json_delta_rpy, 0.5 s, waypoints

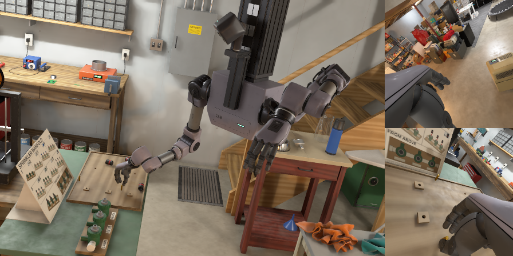R 294 -431 65, 0 0 -100, -2 -100 0, 19, tips 15 29 124, 22 63 125, 5 64 125, -11 40 66, -27 38 59. L 592 425 634, 0 0 -100, -100 0 0, 96, tips 15 12 123, 26 -105 124, 5 -106 125, -16 -106 122, -40 -102 103. Base. Camera 1661 929 1148, -76 -54 -36, -62 77 16

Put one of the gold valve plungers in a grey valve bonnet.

{"right": {"position": {"x": -12.3, "y": -7.0, "z": -6.4}, "rotation": {"roll": 0.0, "pitch": -0.1, "yaw": 1.0}, "grip": 0.18, "thumb": {"thumb_x": 0.0, "thumb_y": 2.0, "thumb_z": -1.0}, "index": {"index_x": -0.2, "index_y": -0.7, "index_z": -0.3}, "middle": {"middle_x": 0.0, "middle_y": -0.5, "middle_z": -0.3}, "ring": {"ring_x": 0.1, "ring_y": 0.1, "ring_z": 0.1}, "little": {"little_x": -0.4, "little_y": 0.3, "little_z": -0.7}}, "left": {"position": {"x": 0.5, "y": 0.2, "z": 0.5}, "rotation": {"roll": 0.1, "pitch": 0.0, "yaw": 0.0}}}
